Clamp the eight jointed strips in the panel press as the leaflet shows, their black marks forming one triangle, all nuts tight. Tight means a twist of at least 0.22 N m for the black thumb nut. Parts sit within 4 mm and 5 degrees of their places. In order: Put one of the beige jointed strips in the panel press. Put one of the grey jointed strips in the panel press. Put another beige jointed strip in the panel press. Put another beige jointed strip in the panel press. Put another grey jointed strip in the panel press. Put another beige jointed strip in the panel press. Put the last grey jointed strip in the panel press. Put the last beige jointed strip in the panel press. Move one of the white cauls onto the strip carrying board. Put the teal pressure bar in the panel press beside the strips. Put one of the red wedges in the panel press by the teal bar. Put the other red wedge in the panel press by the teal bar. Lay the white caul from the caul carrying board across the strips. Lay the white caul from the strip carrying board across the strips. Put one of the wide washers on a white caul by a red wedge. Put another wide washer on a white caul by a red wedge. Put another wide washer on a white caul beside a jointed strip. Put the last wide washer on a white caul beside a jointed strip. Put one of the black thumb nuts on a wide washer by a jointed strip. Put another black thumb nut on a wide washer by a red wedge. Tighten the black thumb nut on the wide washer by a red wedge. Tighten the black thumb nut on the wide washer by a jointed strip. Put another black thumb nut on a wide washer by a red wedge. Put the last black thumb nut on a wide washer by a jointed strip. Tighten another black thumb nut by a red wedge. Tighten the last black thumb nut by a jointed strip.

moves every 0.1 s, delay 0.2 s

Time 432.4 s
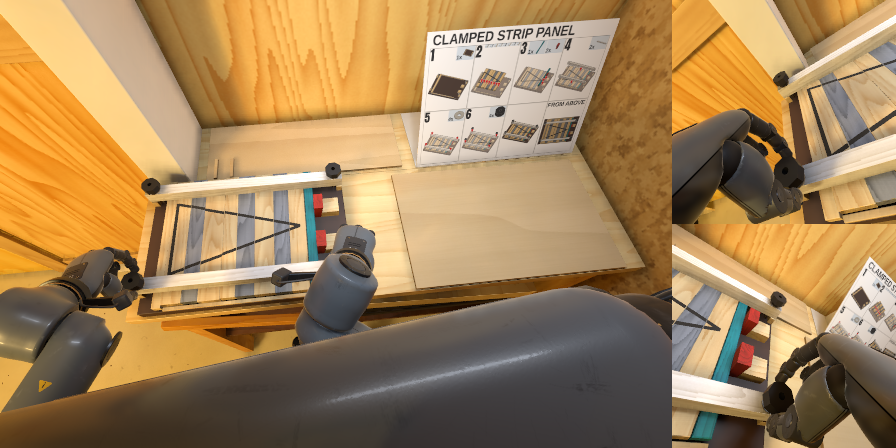C564 R503644303499600501518499598021t514521623i526573625m506544568r487540559e573615230 L403646292502600501545500411019t517477623i526427624m506456567r487459559e408592180 E488563

R500499502500456501500t503503500i500497500m500500507r500500507 L501500501499451501500t500498500i500501500m500500508r500500508
R500500502500461501500t502505500i499495500 L502500501499451500500i500503500
R500500502500467501500m500500504 L503500501499455500500t500501500r500500506e533526549
R500500502499479501500t501500500i500499500 L502500501499471500500t500501500i500499500
R500499501499494500500t501503499i500496499 L500500500499491500500t500497500i500503500m500500499r500500499
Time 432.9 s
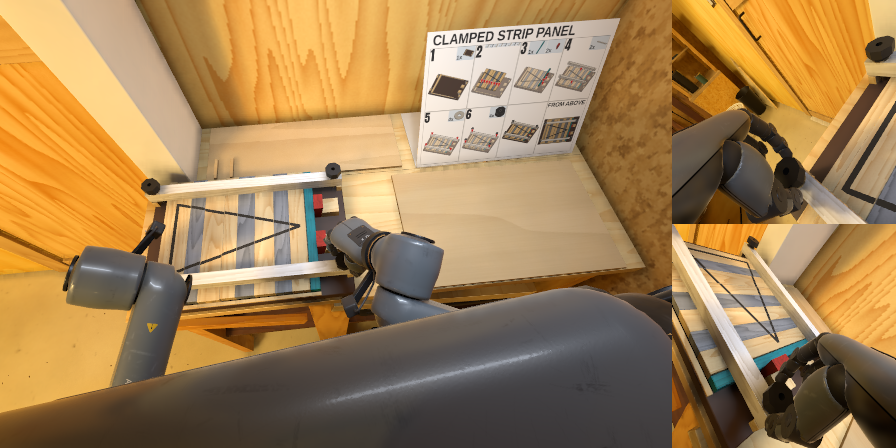C564 R503644303498600500438499579019t516522623i526572625m506544574r487540565e601603247 L404646291501600502598499481018t517476623i526427624m506457573r487460565e433614197 E488563

R500499499500513500500t501507498i500493498m500500497r500500497 L498500498499517500500t501492499i500507499m500500497r500500497
R500499497500529500500t500510498i499491498 L498500498500539501500t501490498i499510498e469480460
R500499497500538500500m500500497r500500497 L498500498501549501500m500500497r500500497
R499499497501542500500t502509499i499491498m500500497r500500497e456527462 L498500499501550500500t500490498i499509498m500500497r500500497
R499499498501545499500i499490498m500500497r500500497 L498500500501550500500m500500497r500500497
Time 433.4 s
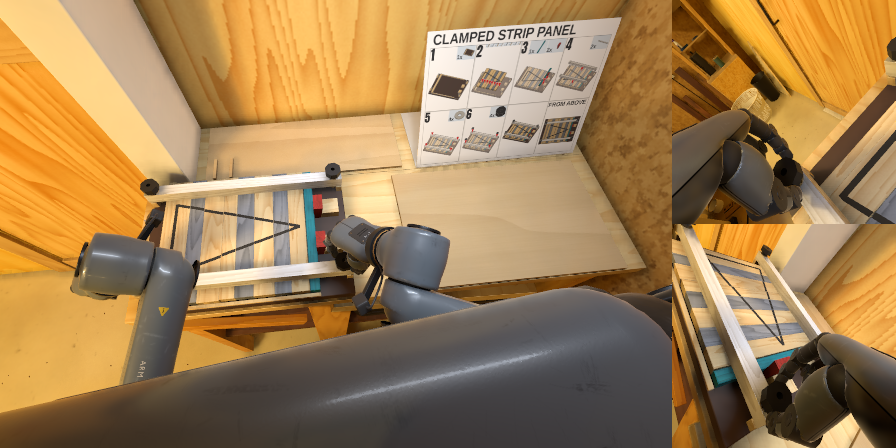C564 R503644303498600499440499580016t516524623i526569624m506544572r487540564e600603245 L404646291500600500598500478015t517474623i526429625m506456572r487460564e431614197 E488563

R499499499500548499500t504508499m500500497 L498500500501549500500m500500497r500500497e452451470
R498499498500549499500m500500497r500500497 L497500500501546499500m500500497r500500497
R497500498501549499500e437513485 L497500501501542499500
R497500499501549499500t503509498m500500497r500501497 L498500502502539499500m500500497r500499498
R497499499500546500500 L498500502502534499500
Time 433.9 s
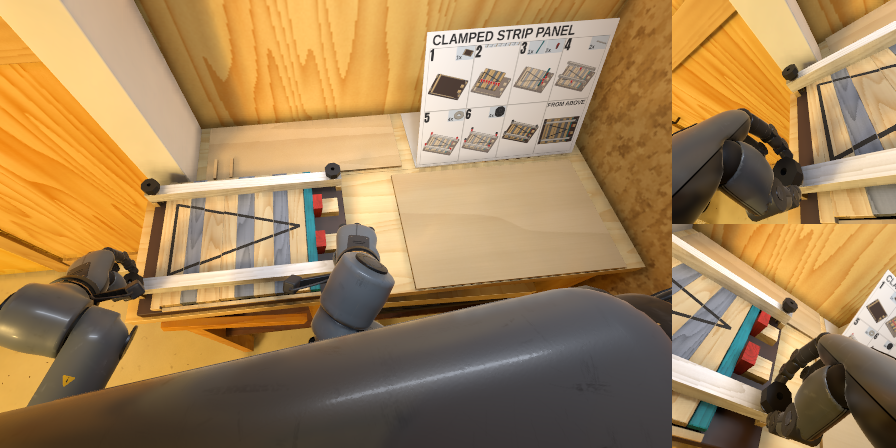C564 R504644303498600501521500598016t516525623i526569625m506544568r487540560e572615228 L403646292501600500543500410014t517474623i526430624m506456568r487460560e407591180 E488563

R497499500500529500500m500500497 L498499502501520500500
Rm500501498r500501499 L498499502500507500500m500499498r500499499
hold
hold
R498499501500501500500t503506499i499492498r500501500 L498500501501501500500t501492498i500506499r500499499
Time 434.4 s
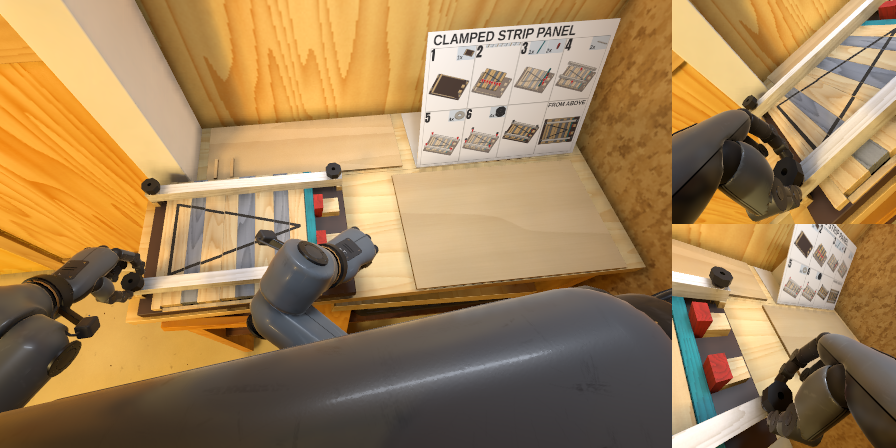C564 R504644302500600502574499567015t515525623i526570625m506544564r487541557e549617225 L403646292502600501496501400015t517474623i526430624m506456565r487458558e390571183 E488563

R499499501500498500500t501502500i500497500r500500501 L498500501501499500500t500497500i500502500r500500499
R499499502500480500500t500499500i500501500r500499500 L499500501500486500500t500501500i500499500m500500501r500501500
R500499502500461500500t500499500i500501500r500499500e552500507 L500500501500472500500t500501500i500499500r500501501
R501500502500452500500t500498500i500502500 L501500500500463500500t500502500i500498500
R502500502500451500500t500498500i500502500 L503499499499460500500t500502500i500498500e549551501
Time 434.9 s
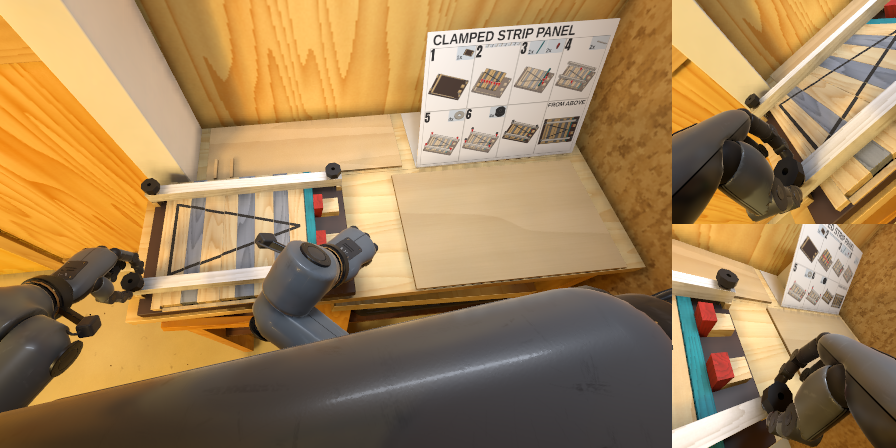C564 R504644302500600502565499576017t515524623i526570625m506545564r487542557e554617225 L403646292502600501504501400017t517475624i526429625m506455564r487458557e393575181 E488563

R502500502499451501500t500497500i501503500 L503499500499457500500i500498500
R501500502499451501500i500502500e562479527 L502500500499453501500
R499500502500453501500t500498500m500499504r500499503 L501500500499451501500t500502500m500501501r500500501
R500500502500456501500t501503500i499496500m500499511r500499510 L502500501499451500500t500497500i500502500m500501510r500501509e541538541
R500500502499460501500t501505500i499494500 L503500501499451500500i499504500m500501510
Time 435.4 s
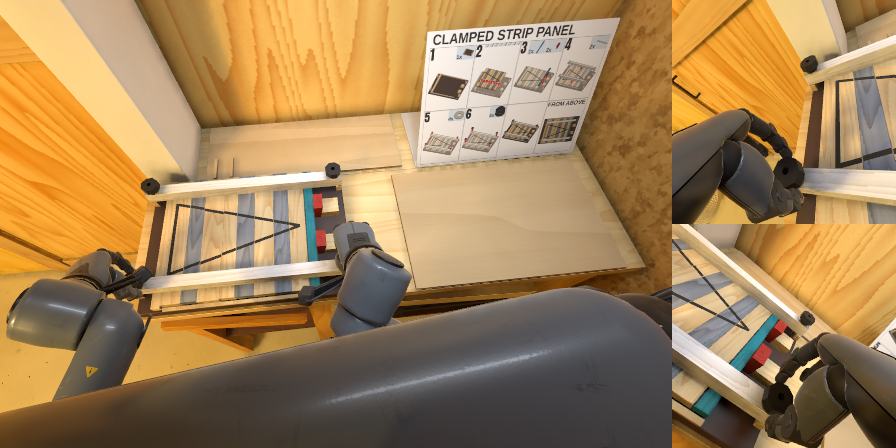C564 R503644303499600500480499598023t516521623i526574625m506545564r487542557e586611235 L403646291501600501572500431021t517478624i526426625m506455564r487458558e419602184 E488563

R500500502499466501500t501502500i500496500m500500507 L502500501499455500500r500501507e527524547
R500499502500479501500t501504500i500496499m500500501r500500501 L502500501499472500500t500499500i500500501
R500499501500494501500t501507499i500493498m500500497r500500497 L500500500499492500500t501497499i500504499r500500499
R500500498500513500500t501510498i499491497 L498500498499517500500t501493498i500508498m500500497r500500497e484492482
R500500497500529500500t501510498m500500497r500500497 L498500497500538501500t501496499i500505499
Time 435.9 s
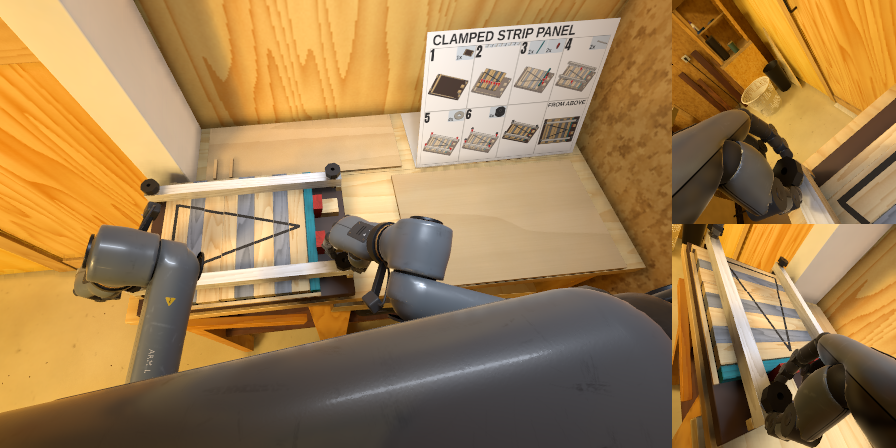C564 R503644303498600499424499565018t517522624i526570625m506544574r487540567e605598252 L404646291500600501600500502017t517475624i526428625m506456574r487460567e436617203 E488563

R500499497500539500500t501511498i499491498m500500497r500500497e464529460 L498499498501548500500t500495499m500500497r500500497
R499499498500543500500i499490498m500500497 L498499499501550500500t499494499i500505499m500500497r500500497e457461456
R499499498500546499500t503510498m500500497r500500497 L498500500501549500500t499493499i500506499m500500497
R499499498501548499500m500500497r500500497 L498500500501548500500t499492498i499507498m500500497r500500497
R498499498501550499500e437518477 L498500501501545499500t500491498i499508498m500500497
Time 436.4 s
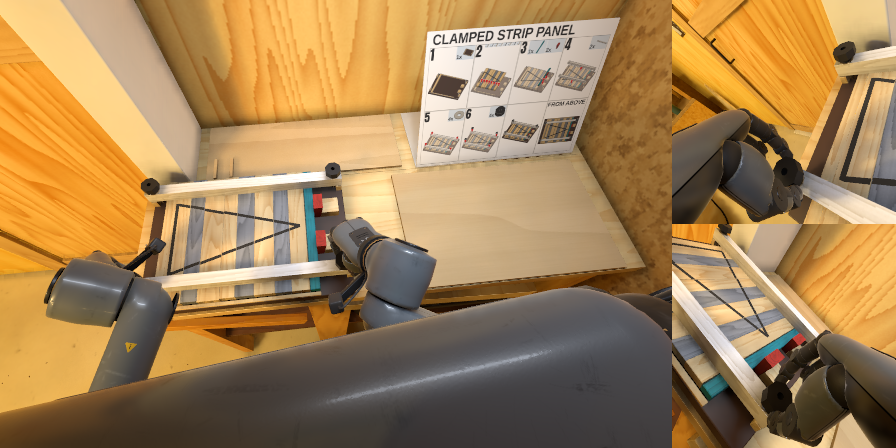C564 R504644303497600500467499594015t515525623i525569625m506544569r487540562e592609238 L404646292501600500582500442015t518474623i526429625m506456571r487460562e420605187 E488563

R497500498500550499500m500500497r500501497 L498500501502542499500m500500497r500500497e449445494
R497500499500549499500 L498499502502538499500t501490498i500509498m500500497r500499498e446438506
R497499499500546500500t503507499i499492498r500501499 L498499502501533499500t501493499i500507499
R497499500500529500500t501502500i500497500m500500501r500499501 L498499502501521500500t500498500i500502500m500500501r500500501
R498499501500508499500t500499500i500501500 L499499501501506500500t500501500i500499500m500500502
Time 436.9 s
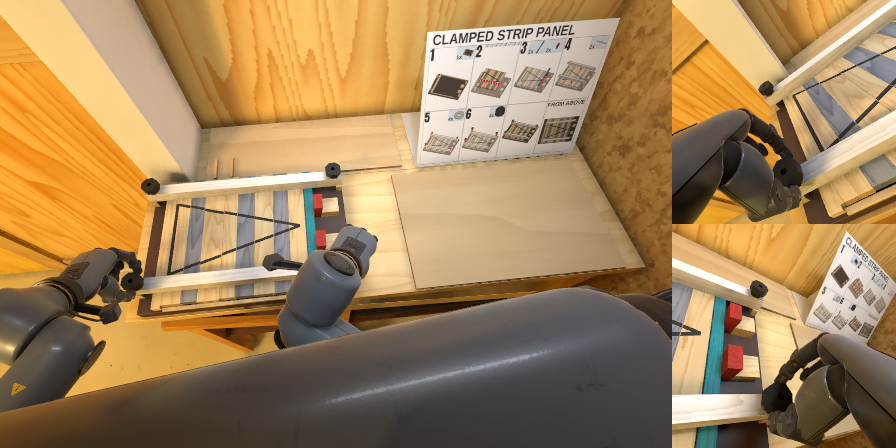C564 R504644303499600502547499588015t515525623i525569625m506544566r487541558e558617226 L403646292502600501521500402015t516474623i526429624m506456566r487460559e394577181 E488563

R500499501500482499500t500498500i500501500 L500499500500487500500i500498500
R501500501500461500500t501498500i500501500m500500501e551501506 L500500500500471500500t499501500i500498500
R502500501500453501500t500498500i500502500 L502499499500463500500t499501500i500498500
R503500502499452501500t500496500i500503500 L503499499500460500500t500501500i500499500e548553500
R501500502499452500500t500497500i500503500 L503499500499456501500
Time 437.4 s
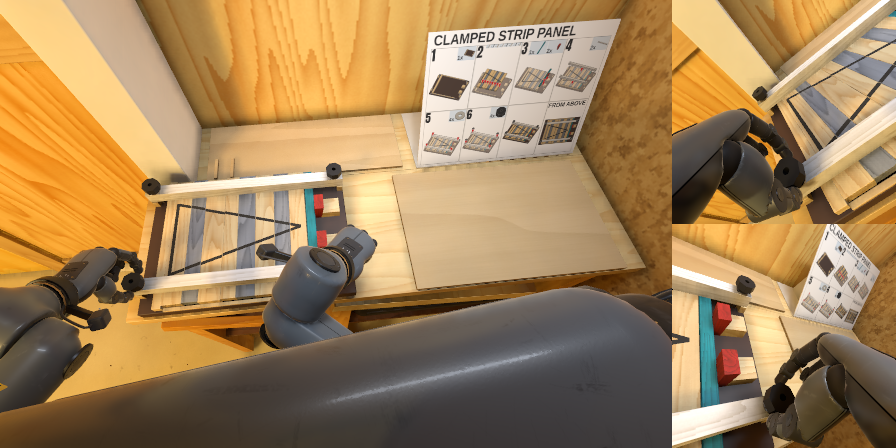C564 R504644303500600502552499586018t515523623i526571625m506544566r487540558e560617226 L403646292502600501517501401018t516476623i526428625m506456567r487459559e396578180 E488563

R500500502500452501500i500501500m500500501r500500501e562480527 L501500501499452501500
R499500502500453501500t501499500m500500504r500500505 L501500501499451500500i500501500
R500500502500456501500t502504500i500496499m500500508r500500508 L502500500499451500500t501498500i500502500m500500508r500500507e540541541
R500500502499460501500t502506500i500494499 L502500500499451500500i499504500
R500499502499466501500t501505500i499494500 L502500501499454500500t501500500i500499500r500500506
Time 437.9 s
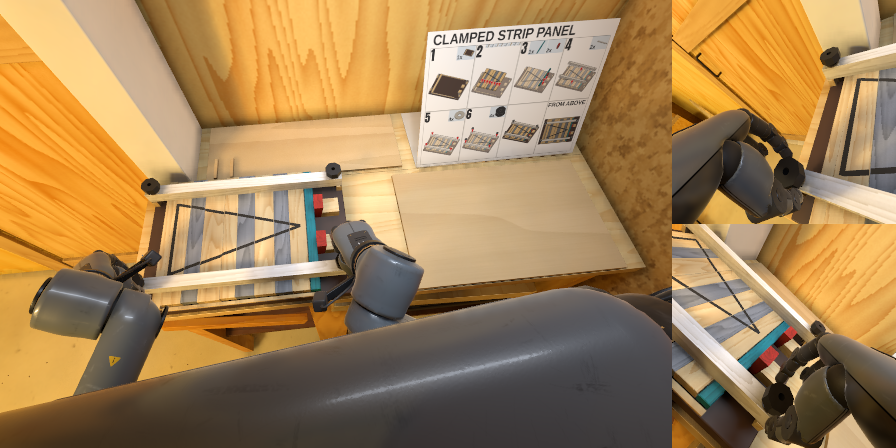C564 R504644303499600501474499596023t515520623i526574625m506544567r487540559e592609238 L404646291501600502579500439019t516477623i526427625m506456567r487459559e421606187 E488563

R500499502500479501500t501501500i500499500 L502500501499470500500t500497499i500503499m500500501
R500499501500494501500t501504499i500496499m500500499r500500499 L501500500499492500500t500493499i499507499m500500497r500500498
R500499498500513500500t501508498i500492498m500500497r500500497 L498500498499518501500t500491498i499510498r500500497e482491482
R500499497500529500500t500509498 L498500498500539501500m500500497
R499500497500538500500t500510498i499491498m500500497r500500497e463527461 L498500498501549500500t501491498i499509498m500500497r500500497
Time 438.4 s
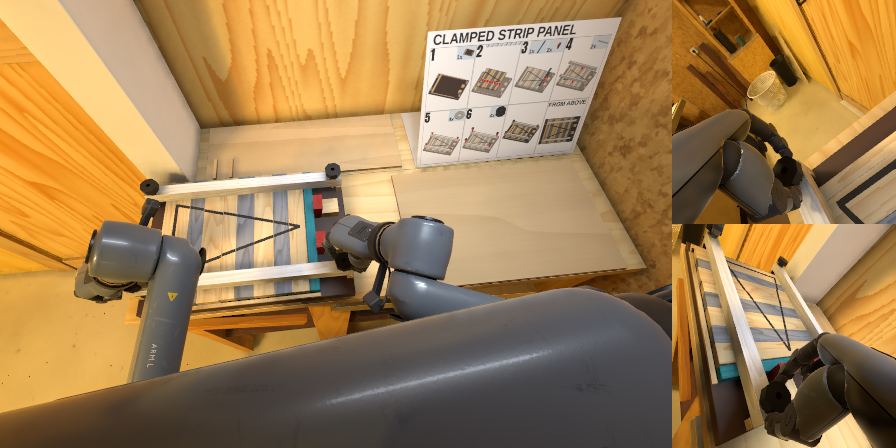C564 R503644303498600499425499566018t517523624i526570625m506544575r487540566e605599251 L404646291501600501600499506017t517475623i526427625m506456575r487460566e435617204 E488563

R499499497500542500500t501510499i499490498m500500497r500500497 L498500499501550500500m500500497r500500497
R499499498501546499500t503509499m500500497 L498500500501550500500m500500497e455454463
R498500498501548499500m500500497r500500497 L498500500501549500500m500500497r500500497
R498500498500549499500t504509498m500500497e438517479 L498500501501546499500
R498499498500549499500m500500497r500501497 L498500501501542499500m500500497r500499497
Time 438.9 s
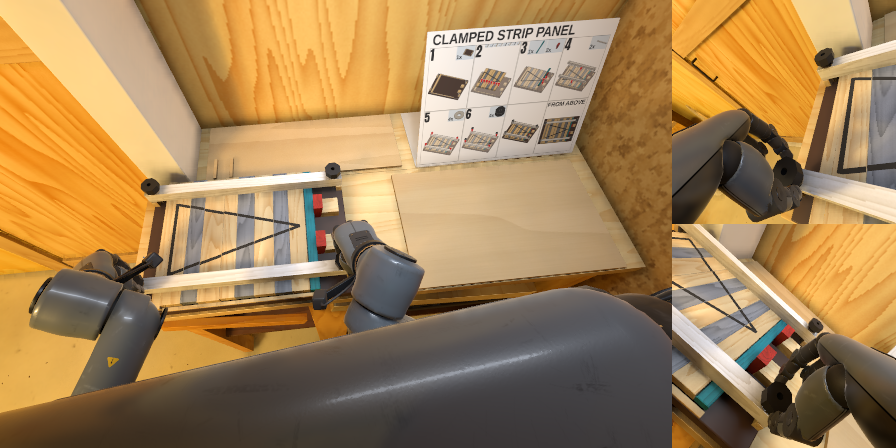C564 R504644303498600501485499599015t514525623i525569625m506544569r487540561e584612233 L403646291500600501571500429015t517474623i526430624m506456569r487460561e414600184 E488563

R497500499500548499500 L498500502501538499500
R497500499501545500500t503507499i499492498m500500498 L498500502501534499500t501493499i500507499
R497499500501529500500t501502500i500497500m500500501r500499501e464501503 L498500502501521499500t500498500i500502500m500500501r500501501
R498499501500508500500t500499500i500501500e494503509 L499500501501505500500t500501500i500499500
R500499502499482500500t500498500i500501500 L500500500501487500500i500498500e517521491
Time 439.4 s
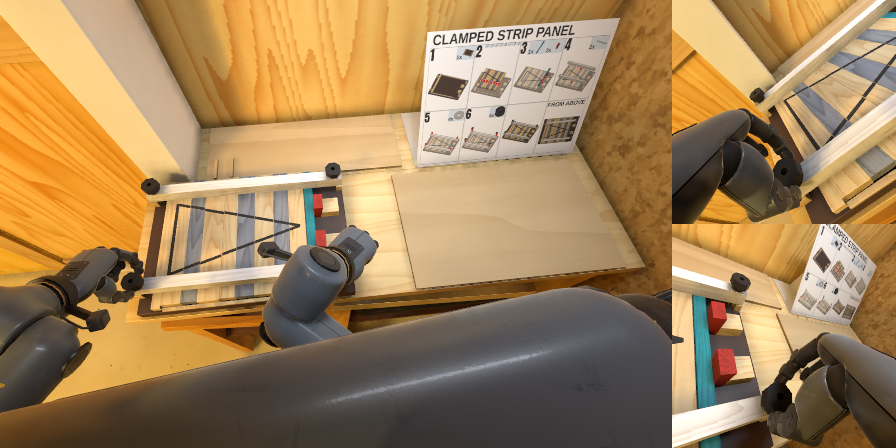C564 R504644303499600502568499573015t515525623i525569625m506544566r487541558e552617224 L403646292502600500502500400015t517474623i526430625m506456565r487459558e390572183 E488563

R501500502499461500500t500498500i500501500 L501500500500472500500t500501500i500498500m500500501
R502500501500453500500t500498500i500502500e562495510 L502499499500463500500t500501500i500498500
R502500501500452500500t500496500i500503500 L503499499499459500500
R502500502500452501500 L502499500499456501500
R501500503499452501500t501497500m500500501r500500502e562479527 L501500501499453501500e545549522
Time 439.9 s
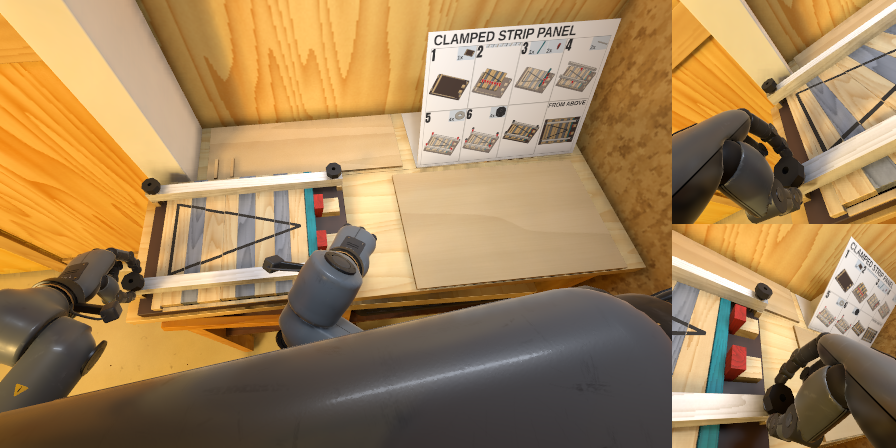C564 R504644303499600501544499590019t514522623i526571625m506544567r487540559e567617228 L403646292502600501524501403018t516476623i526427625m506456567r487460559e402585179 E488563

R499500502499453501500t502499500m500500504r500500504 L501500501499451500500t500501500r500500501
R499500502500456501500t503504500i500496500m500500508r500500507 L502500501499450500500t500498500i500502500m500500508r500500508
R500499502500461501500t502506500i500494500 L502500501499450500500i500504500
R501499502500467501500 L503500501499454500500t500501500e533527548
R500500501500479501500t500501500i500498499 L502500501498471500500t500498500i500502500
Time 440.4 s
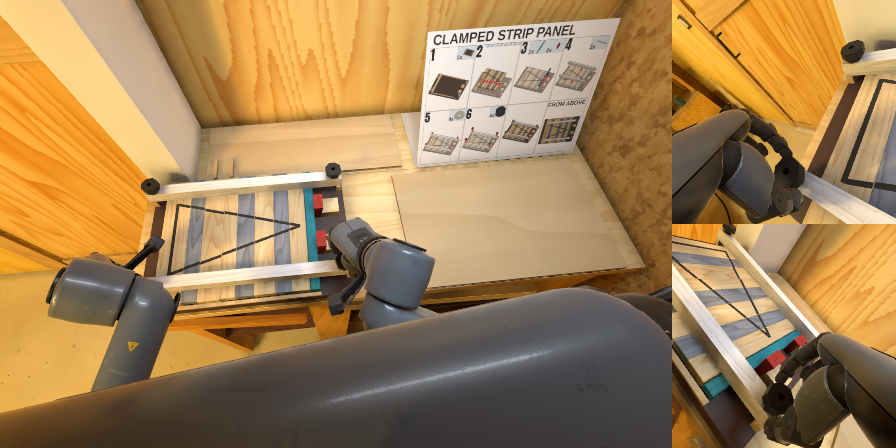C564 R503644303498600500450499587023t516519623i526573625m506544571r487540563e597606243 L404646291501600502593499463019t517477623i526426625m506456569r487460561e426610192 E488563

R500500500499493500500t500503499i500494498m500500499 L500500500498492500500t501495499i500505499m500500498r500500498
R500499498499513500500t500507498i499491497m500500497r500500497 L498500498500518500500t501490498i499509498m500500497r500500497
R500499497500529500500t500510498i499490498 L498500497501539501500t501493498i500507498
R500499497501538500500m500500497r500500497e464528461 L498499497501549501500t500493499m500500497r500500497e460467452
R500499498501542500500t502508499i499490498m500500497r500500497 L498500498501551500500t500492499i500507499m500500497r500500497
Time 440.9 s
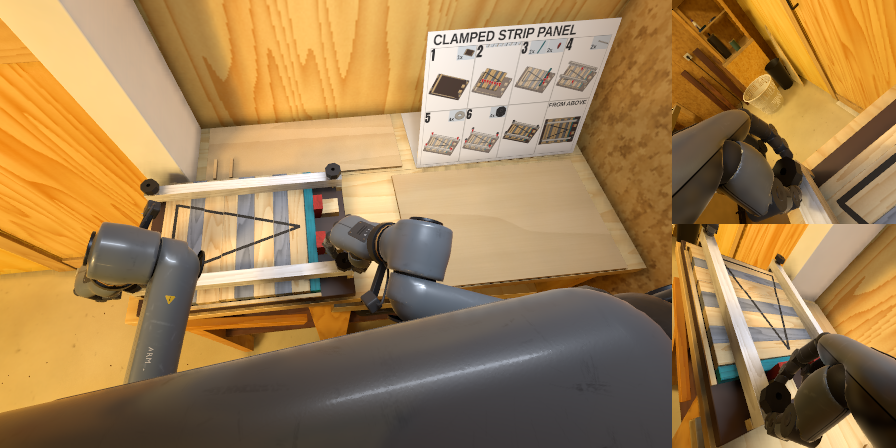C564 R503644303498600499431499572017t516523623i525568624m506544574r487540566e604600249 L404646291501600500600499495015t517474623i526429625m506456573r487460565e433616201 E488563

R499499498500546499500m500500497r500500497e448525466 L498500500501550500500i499509499m500500497
R499499498500548499500t503508499m500500497r500500497 L498500501501549500500t499491498i499509498m500500497r500500497
R498499498501549499500 L498500501501546500500t500490498i499510498m500500497
R497499498501549499500m500500497r500501497e436514484 L498500501501542499500m500500497r500499497
R497499498501548500500 L498500501501538499500m500500497
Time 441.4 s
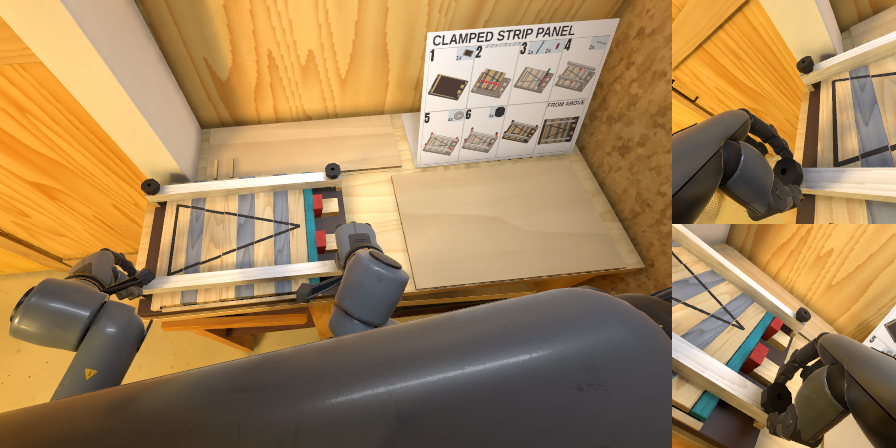C564 R504645303498600501503499600016t515524623i525568625m506544569r487540561e579614231 L403646292501600500556500417015t517474623i526430625m506456569r487460561e410595181 E488563

R497499499500545500500 L498500502502534499500e455445514
R497499500500529499500t504508498m500500497r500501498 L498499502501521499500m500499498r500499498
hold
L499500501501501500500
hold
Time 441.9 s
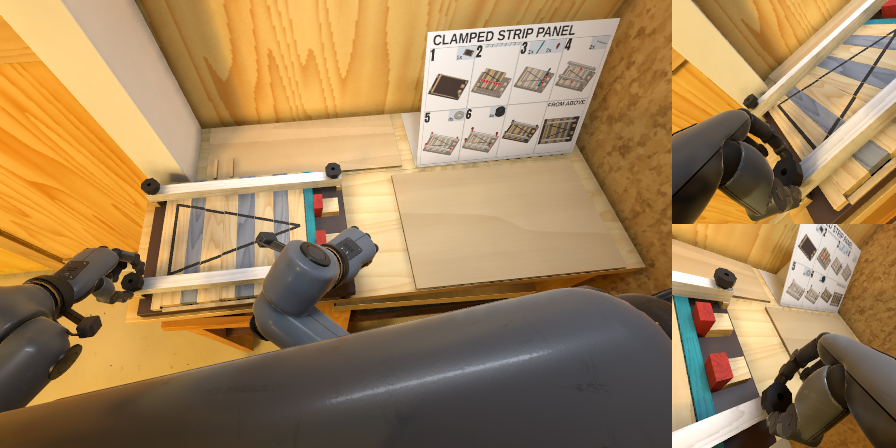C564 R504644302500600502573499568016t515524623i525569625m506544566r487541558e550617226 L403646292503600501497501400015t517474623i526430625m506456565r487459558e388569184 E488563

hold
hold
R498499501
R499500500
hold
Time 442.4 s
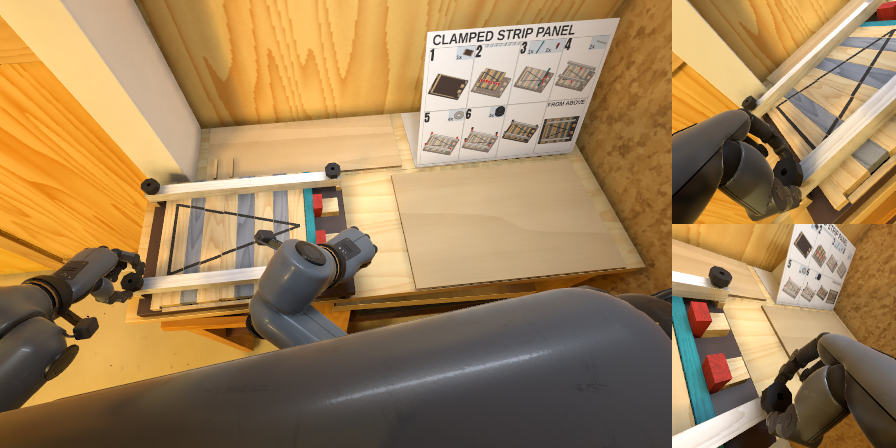C564 R504644302501600502574498567016t516524623i525569625m506544564r487542556e549617226 L403646292503600501496501400015t516474623i526430625m506455564r487458556e388569184 E488563

hold
hold
R499500500
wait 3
R498499501500501500500t502505499i499492498m500501500r500501500 Lt501492499i500506499r500499500
R498499502500498500500t501502500i500498500m500501500r500501500 L499500501500498500500t500498500i500502500r500499500
R499499502500480500500t500499500i500501500m500499500r500499500 L499500501500486500500t500501500i500499500r500501500
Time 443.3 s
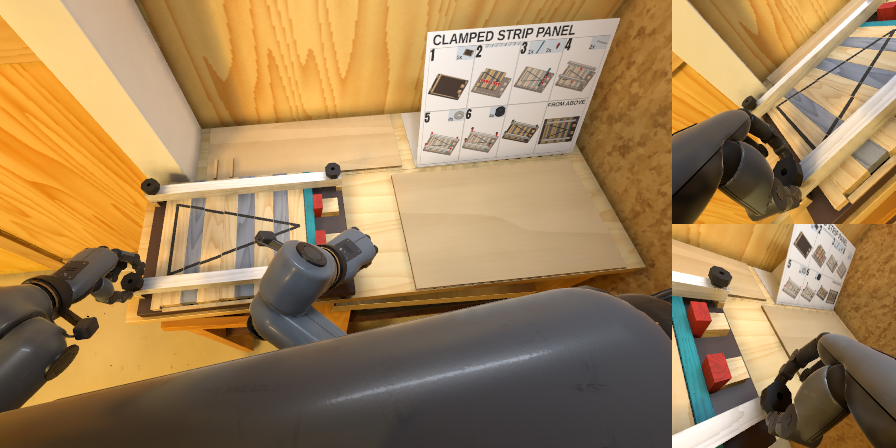C564 R504644302500600502574498567016t516524623i525569625m506544564r487542556e549617225 L403646292503600501496501400015t516474623i526430625m506455564r487458556e388569184 E488563

R499499502500461501500t500499500i500502500m500499500r500499500 L500500500500471500500t500501500i500499500r500501500
R501500501499452501500t500498500i500502500e562495509 L501500499499462500500t500501500i500498500
R503500501499451500500t500497500i500502500 L503499499499459501500t500502500i500497500
R503500502499451500500i500502500e564484521 L503499500499457501500t500503500i500497500e548550511
R501500502500452501500 L501500500499455500500
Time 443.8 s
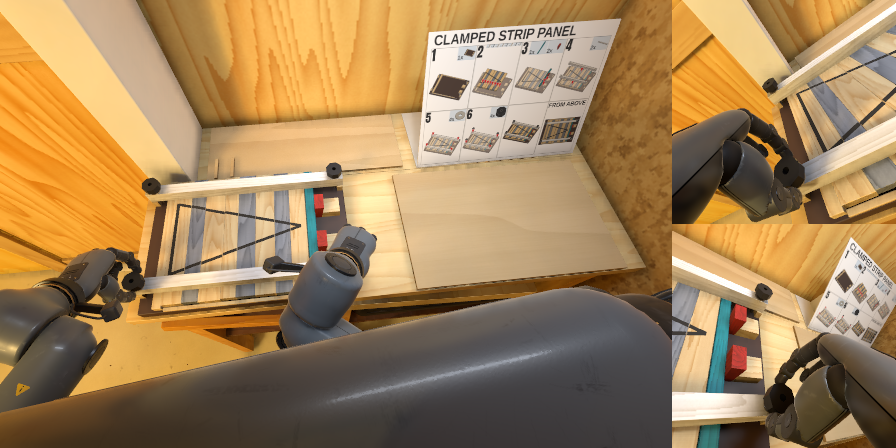C564 R504644303499600502544499590019t516523623i526571625m506544564r487542556e567616228 L403646292503600501525501403018t516476624i526428625m506455564r487458556e403586179 E488563

R499500502500453501500m500500505r500499504 L501501500499453500500t500503500m500500501r500500501
R500500502499456501500t501503501i500496500m500500511r500499510 L502501500499453500500t501496500i500504500m500501511r500502510e539539538
R501499502499460501500t501505501i500494500r500499510 L502500501499453500500i500506500
R501499503500466501500e534470541 L502500501498456500500
R500500502500479501500t501502500i500496499r500500502 L502500500498472500500i500502499
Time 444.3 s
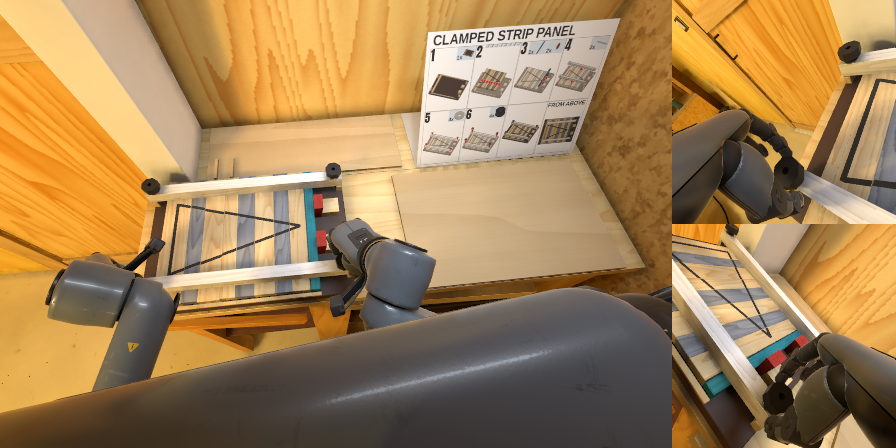C564 R504645303499600500449499586021t516520623i526573625m506543568r487541560e597605243 L404646291501600502592499461022t516479624i526426625m506456567r487459559e426610191 E488563

R500500500499494501500t500504499i499493498m500500499r500500498 L501500499499492501500t501495499i500505499m500500499r500499499
R500500498500513500500t500506498i499493498m500500497r500500497 L499500498500517501500t501491498i499510498m500500497r500500497
R500499497500529500500t500504499i500496499r500500497 L498500497500538500500i499510498e469479461
R500499497500539500500m500500497r500500497 L498500498501546500500t500490498i499511498m500500497r500500497
R500499498500543499500t502504499i500495499m500500497r500500497 L498500499501547500500m500500497r500500497
